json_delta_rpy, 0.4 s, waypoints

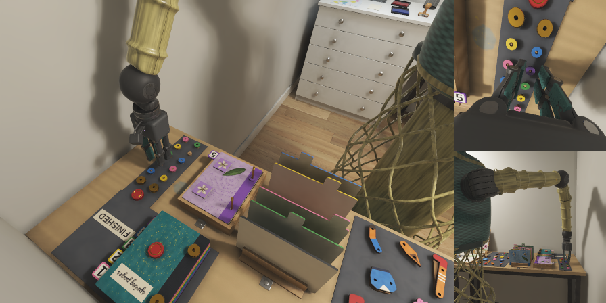R 800 -296 850, 0 0 -100, 56 -83 0, 27. Base. Camera 834 220 1375, -31 -62 -72, -91 42 3

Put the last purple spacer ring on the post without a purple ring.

{"arm": {"position": {"x": -0.2, "y": 0.5, "z": -20.8}, "rotation": {"roll": 0.0, "pitch": -0.1, "yaw": 0.0}}, "base": {"forward": 0.3, "left": 0.0, "turn_left": 0.0}}
